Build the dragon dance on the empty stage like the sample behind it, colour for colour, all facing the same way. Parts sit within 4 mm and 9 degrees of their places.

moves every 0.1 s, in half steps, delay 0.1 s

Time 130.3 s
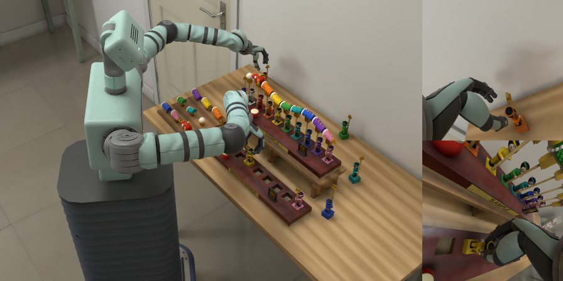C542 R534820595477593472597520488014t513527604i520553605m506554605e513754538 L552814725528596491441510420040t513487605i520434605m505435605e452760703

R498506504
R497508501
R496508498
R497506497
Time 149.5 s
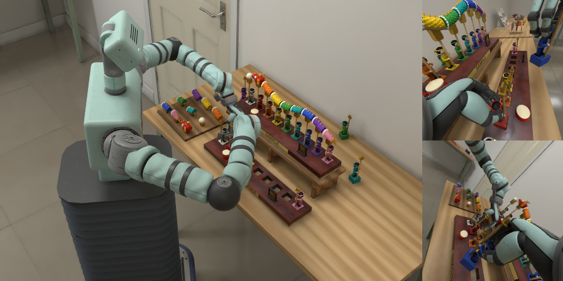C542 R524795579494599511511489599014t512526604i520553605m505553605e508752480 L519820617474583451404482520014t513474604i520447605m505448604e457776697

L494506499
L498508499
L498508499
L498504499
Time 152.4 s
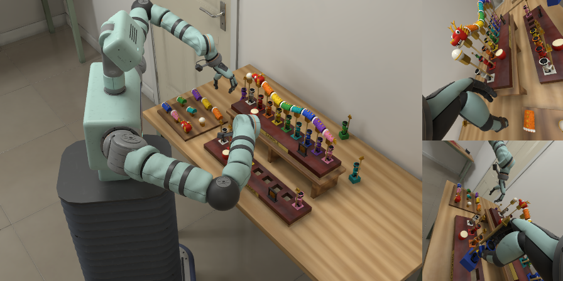C542 R523795579494599511511489599014t514526604i520553605m505553604e508752481 L513805672491600505402491520042t512488605i520433605m506433606e431739707

L555520558494500493500
L540510538494500495500
L524504520
L509500504
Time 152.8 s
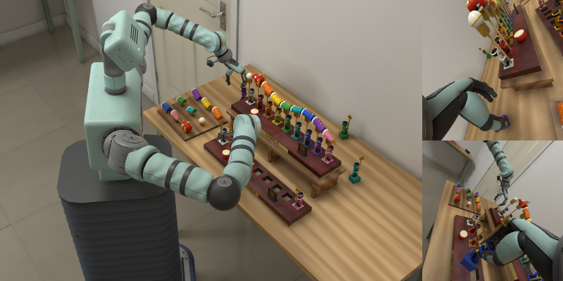C542 R524795580494599511511489599014t513526604i520553605m505553604e508752481 L524809685496600500402496521042t512488605i520433605m506433606e435744708

hold
L499496497
hold
hold
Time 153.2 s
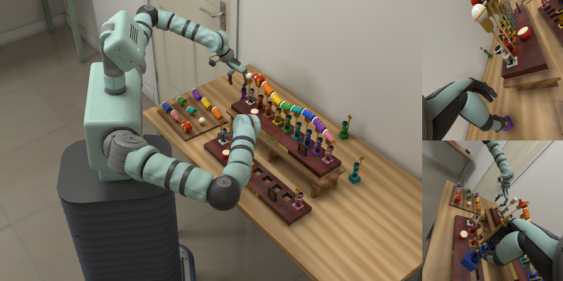C542 R524795579494599511511489599014t513526604i520553605m505553604e508752481 L525809685496600501402496521042t512488605i520433605m506433606e435745708

hold
B500498502
B501492508
B503484516
R500498491500500500500 B505475525
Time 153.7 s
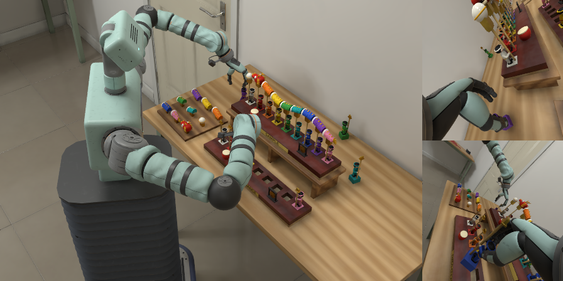C542 R524795580494599511509490599014t513526604i520553605m505553604e511752479 L523810685497600500402497519042t512488605i520433605m506433606e433745705

B506466533
B508459540
B509453547
B510447553
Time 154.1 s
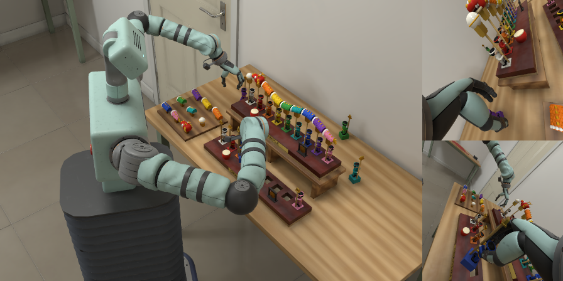C542 R528795575493599510498490599014t513526604i520553605m505553604e527752474 L516809679496600500400496508042t512488605i520433605m506433606e422745688

B512442558
B513439561
Rt500507498m501497499 B514436564
B514434566
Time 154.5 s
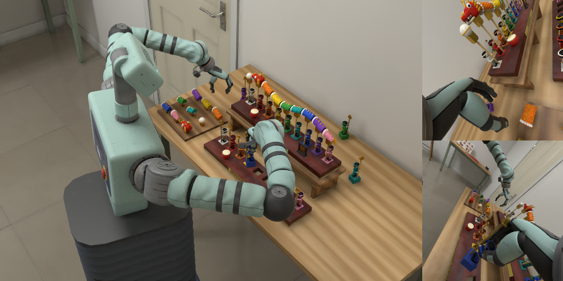C542 R535795569491599509480490597014t513526604i520553605m505553604e554752470 L503809670497600499401497490042t512488605i520433605m506433606e410745660

B515434567
B515435566
B514436564
B512439561
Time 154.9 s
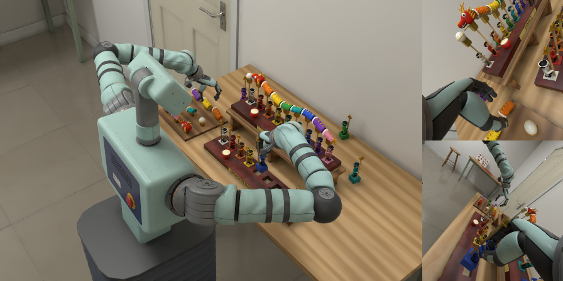C542 R544795564490599507460490591014t512526604i520553605m506553604e583752471 L493809656497600499405496469042t512488605i520433605m506433606e403745628

R498496499 B512443557
B511447552
B509453547
B508460540
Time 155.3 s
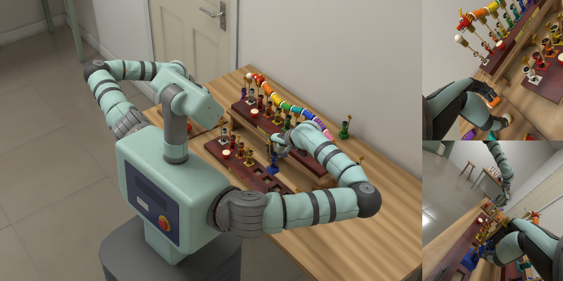C542 R553795562488599505445490583014t512526604i520553605m506553604e606752477 L486809643497600498412496454042t512488605i520433605m506433606e403745602

B506468533
B504475525
B503484516
B502493507
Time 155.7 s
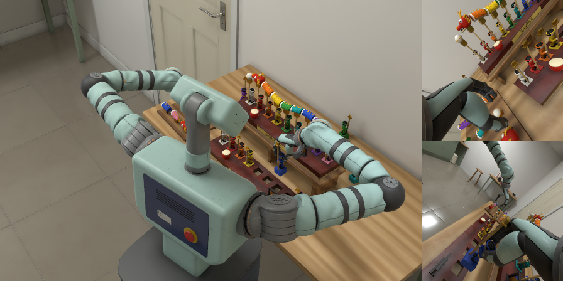C542 R558795561488599504438490578014t512526604i520553605m506553604e616752481 L484809636497600498416496445042t512488605i520433605m506433606e404745589

Rt502507498
hold
hold
hold
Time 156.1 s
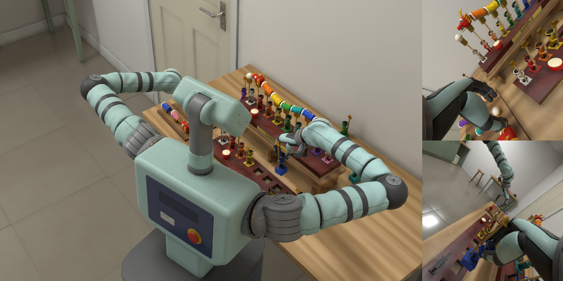C542 R557795562488599503437490577014t513527604i520553605m506553604e617752481 L483810637497600498417496445042t512488605i520433605m506433606e404745589

hold
hold
hold
hold
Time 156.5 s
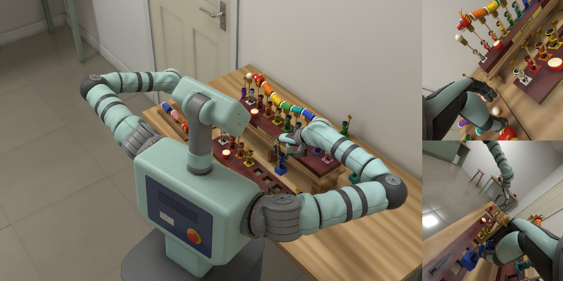C542 R558795561488599504437490577014t514527604i520553605m506553604e617752481 L483809636497600498417496445042t512488605i520433605m506433606e404745589

R497504501 L501494512
R498516504501500503500 L506496529
R499542506503502503500 L514514555
R498564508503502503500 L519534573
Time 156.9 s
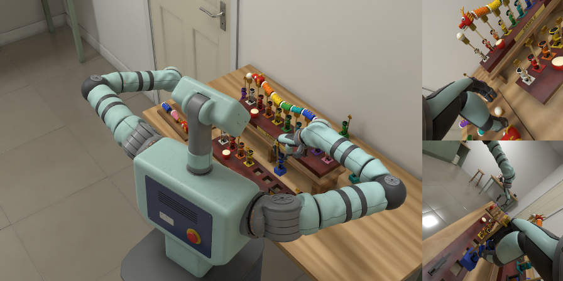C542 R557798562487599504438489577014t514527604i520553605m506553604e616756481 L484810641497600498417496445042t512488605i520433605m506433606e408750592

R498570508t499506498 L517550567500498500500
R499562506501500503500 L512556550
R497544501t500508498i499496499 L505546527
R496524498502502501500t500507498i499497499 L502530510
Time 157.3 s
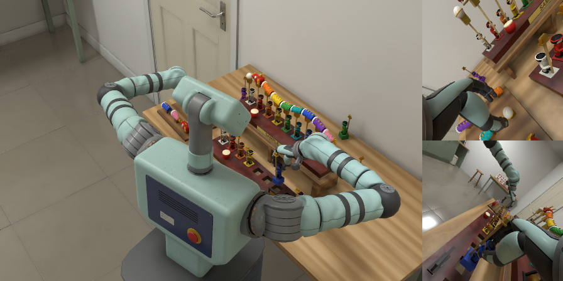C542 R557813565485599505438487578014t513526604i520553605m506553604e614765482 L488821655497600496417496445042t512488605i520433605m506433606e416761596

R499508497 L500512500
R500500496502500501500 L499502497
hold
hold
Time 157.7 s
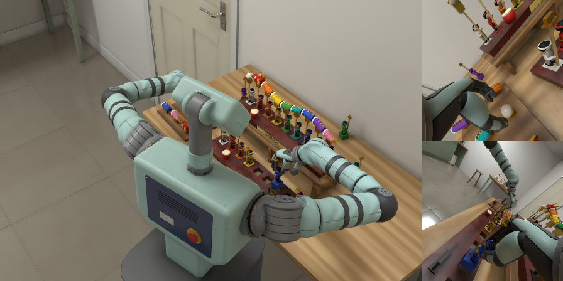C542 R557815565484599506439486578014t513527604i520553605m506553604e614767482 L487825656497600497417496444042t512488605i520433605m506433606e417763596

hold
hold
hold
R501498498497500503500
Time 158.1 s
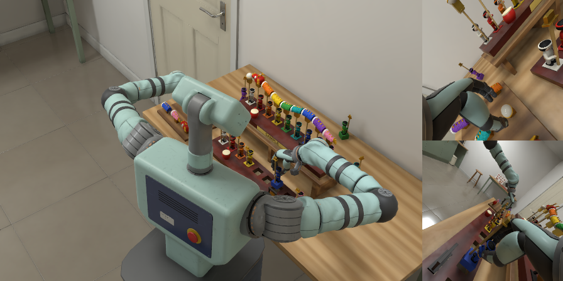C542 R557815565484599506439486578014t513527604i520553605m506553604e614767482 L488825656497600497417496444042t512488605i520433605m506433606e417762596

R504502502491502505500
R506504505489502506500
R506506507486502507500
R506506505486502507500
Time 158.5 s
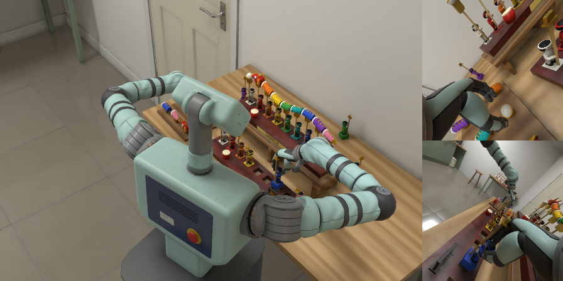C542 R558817566480598497440490580014t513527604i520553605m506553604e613767485 L488825656497600497417496444042t512488605i520433605m506433606e417762596

R505504503489502506500
R503502499498502504500
R502502496508500502500
R500502496512500499500
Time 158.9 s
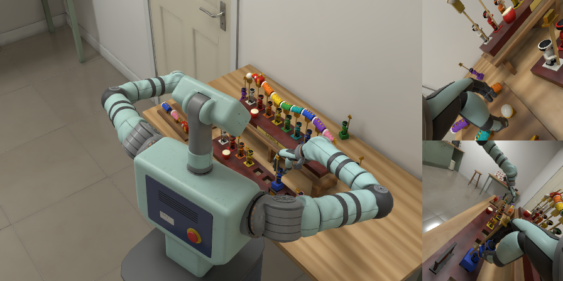C542 R558818567477597495441490580014t513527604i520553605m506553604e613768485 L488825656497600497417496444042t512488605i520433605m506433606e417762596

R500502496512500499500
R499504493510500498500
R498506490508500497500
R498506490508500497500t501505499m499497499
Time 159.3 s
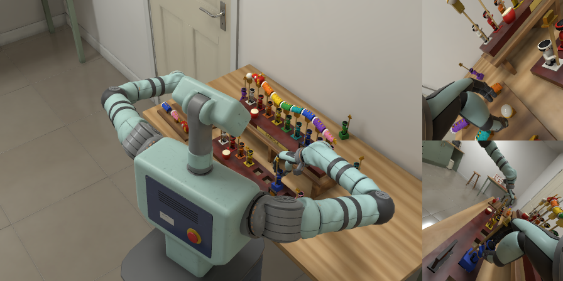C542 R558820566479598503441485579013t512527604i520553605m506553604e613770482 L488825656497600497417496444042t512488605i520433605m506433606e417762596

R499506488507500499500
R501506489507500499500
R501508494
R500508496
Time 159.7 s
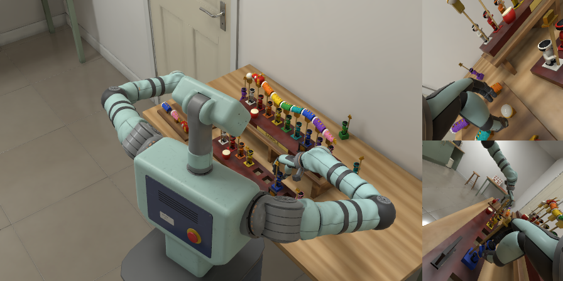C542 R558822565480598507441482579014t513527604i520553605m505553604e613772480 L488825656497600497417496444042t512488605i520433605m506433606e417762596

R499508497
R499504497
hold
hold
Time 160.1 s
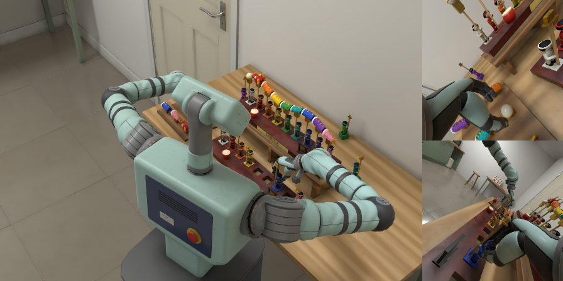C542 R558823565480598507441482579014t513527604i520553605m505553604e613773480 L488825656497600497417496444042t512488605i520433605m506433606e417762596

R499500497t501504499i500498500m500498500 L500518496t500496500i500504501m500505500
Rt500501500i500499500m500499500 L500538496502502501500t500490500i500509501m500510500
Rt500499500i500501500m500501500 L502538496t500488500i500512500m500512500
Rt500498500i500501500m500502500 L499528497t501496499i500502499m500502499
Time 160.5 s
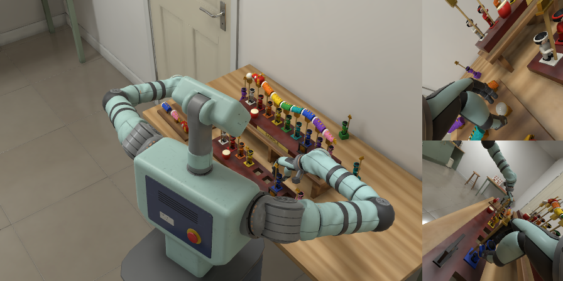C542 R558824565480598507441482579015t513526604i520554605m505553605e613773480 L488831656497600498416496445027t512481605i520441606m506442606e418766596

Rt500497500i500502500m500503500 L500514496t501492498i499504498m500504498
R501496498t500497500i500503500m500503500 Lt500497500i500504500m500503500
R503482497t500491500i500507500m500507500 Lt500498500i500503500m500503500
R507462494t500487500i500509500m500509500 Lt500495499i500503500m500503499
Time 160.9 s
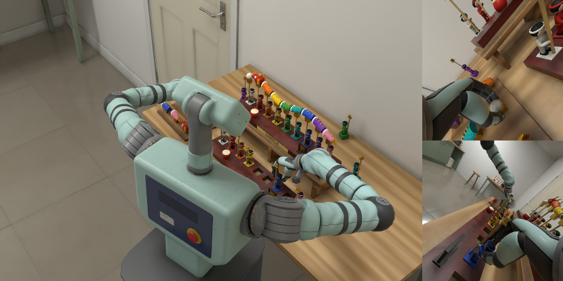C542 R558823565480598507441482579020t513523604i520556605m505556605e613773480 L488834656497600498416496445021t513477604i520444605m506444605e418767596

R514432498500502500500t500491501i500508500 Lt501490497i499504499m500504498
R523406502500504500500m500505501
R532386508502506501500t500499500 Lt501490498i499505499m499505499
R538374513502508501500 L501492498
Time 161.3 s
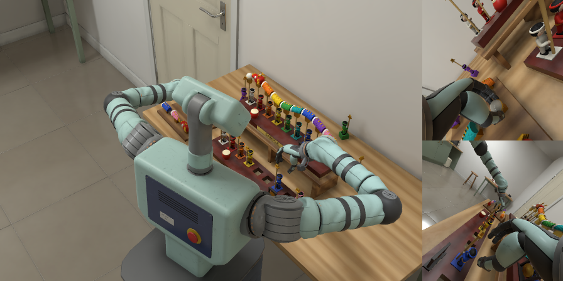C542 R563803566480598508443482580040t512513605i520565605m505565605e616761478 L487834656497600498417496445019t513476604i520444605m506445605e418767596

R541370517503510499500 L501478498
R545370523503514499500e502424505 L503458495t501490497m500505498
R547376533505520498500e497430512 L514430475
R550386541507528499500e492436512 L525406456500498500500
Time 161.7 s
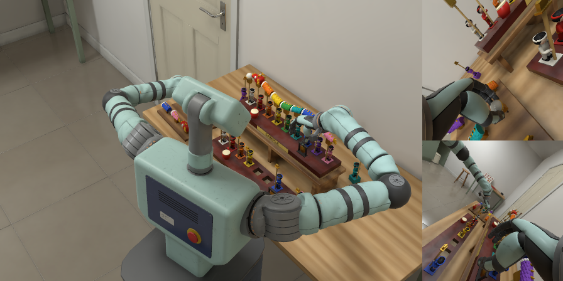C542 R572778571482598512450481585040t512513604i520565605m505565606e617748478 L488827655497600498417496445018t513476604i520445605m505445605e418765596

R552416550508538497500e489448519 L536398435500496500500
R560448556510548493500 L546400420500494500500
R580470546513558491500 L551406413
R600478526513564491500 L551412418498496499500
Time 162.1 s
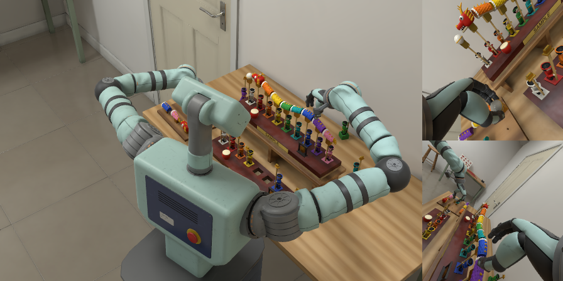C542 R585762583490597522479476595040t512513604i520565605m505565606e615736482 L497806640497600499418497442018t513476604i520445605m505445605e414753595

R610490496511558490500m501500500 L545438426498496499500
R609504473508550488500 L536468437500496500500
R595542467504542491500 L525496456
R577582472503534493500 L514512475
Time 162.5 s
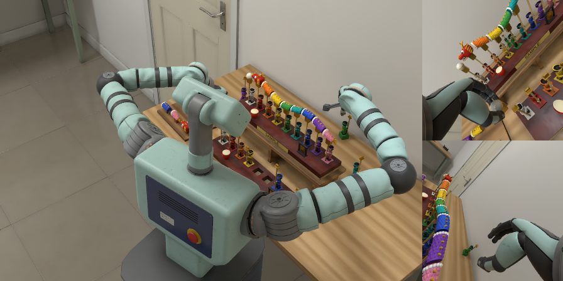C542 R609762583508595529517470594040t512513604i520565605m506565606e616732476 L506796626497600499420497440018t513476604i520445605m505445605e415747596

R558612480503526493500 L505512489498500499500
R542626486503520495500
R531630490502514496500 Lt500491498
R521626492502512496500
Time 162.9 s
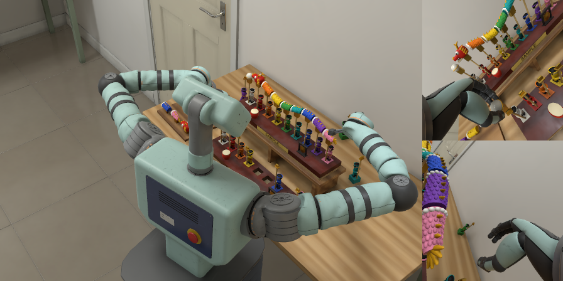C542 R621787579517594529533467589040t512513604i520565605m506565606e619744472 L507798624497600498420497440018t513476604i520445605m505445605e416749597

R514612493502510496500e494568513
R509592495501506498500
R505564498501504498500
R503538497
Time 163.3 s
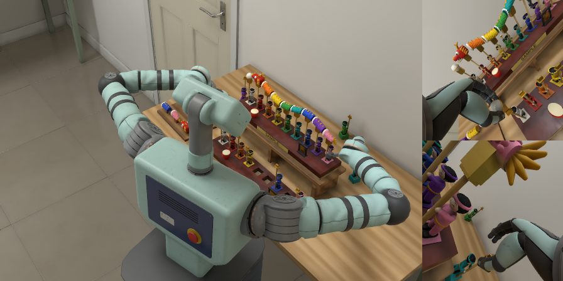C542 R625812578520594528538466586040t512513604i520565605m506565606e618761474 L507798624497600498420497440019t513476604i520445605m505445605e416749597

R501514498
R499500497
hold
hold
hold
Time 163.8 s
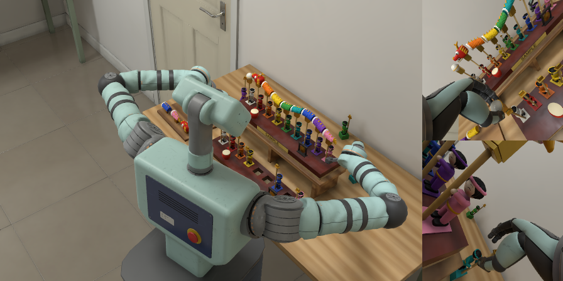C542 R625814578520594528538466586040t512513604i520565605m506565606e617763474 L507798624497600498420497440019t513476604i520445605m505445605e416749597

hold
hold
L498498499t499490497m500504499
hold
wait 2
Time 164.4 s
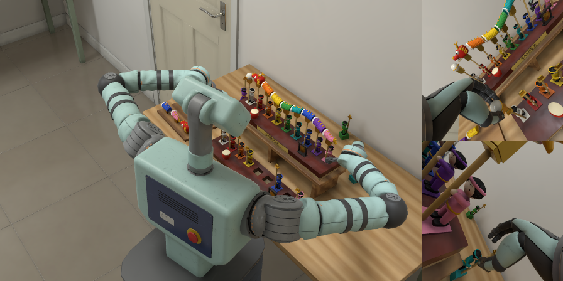C542 R625814578520594528538466586040t512513604i520565605m506565606e617763474 L507798624497600498420497440018t512476604i520445605m505445605e416749597

hold
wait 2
L502500496
L502504496
L500506496501500503500t502491497m500505498
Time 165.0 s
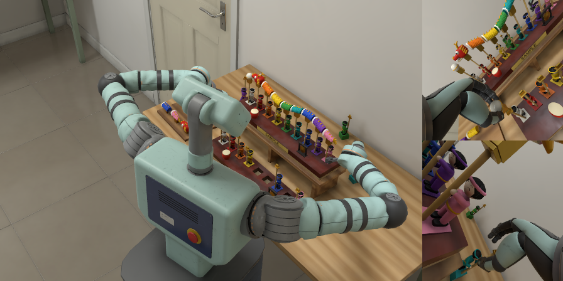C542 R625814578520594528538466586040t512513604i520565605m506565606e617763474 L507799624497600498420497440018t512476604i520445605m505445605e417749597

L500506496
L501506498
L499506497
L499506497
